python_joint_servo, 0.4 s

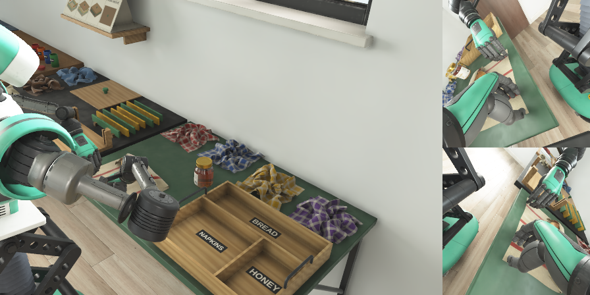R joints 65 61 -87 126 79 -46 -28, 329 -71 18, 1 -1 -100, 4 100 -1, 31, tips 15 24 124, 21 70 125, 4 70 125, -13 70 122, -28 72 109. L joints 38 72 -57 126 90 -52 -48, 331 154 21, 0 0 -100, -4 100 0, 31, tips 15 -23 124, 21 -70 125, 4 -70 125, -12 -71 122, -27 -73 109. Torso joints 237. Base. Camera -212 -1034 888, 62 58 -52, 70 -71 5
right.servo_j([1.143, 1.059, -1.514, 2.202, 1.372, -0.796, -0.491])
right.gripper.move(0.031)
right.move_thumb(0.015, 0.024, 0.124)
right.move_index(0.021, 0.070, 0.125)
right.move_middle(0.004, 0.070, 0.125)
right.move_ring(-0.013, 0.070, 0.122)
right.move_little(-0.028, 0.072, 0.109)
left.servo_j([0.671, 1.256, -0.991, 2.197, 1.565, -0.915, -0.840])
left.gripper.move(0.031)
left.move_thumb(0.015, -0.023, 0.124)
left.move_index(0.021, -0.070, 0.125)
left.move_middle(0.004, -0.070, 0.125)
left.move_ring(-0.012, -0.071, 0.122)
left.move_little(-0.027, -0.073, 0.109)
torso.move(0.237)
base.move(0.000, 0.000, 0.000)

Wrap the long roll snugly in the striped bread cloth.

right.servo_j([1.137, 1.058, -1.517, 2.198, 1.367, -0.790, -0.495])
right.move_little(-0.028, 0.073, 0.109)
left.servo_j([0.668, 1.254, -0.993, 2.194, 1.561, -0.912, -0.843])
left.move_little(-0.028, -0.072, 0.109)
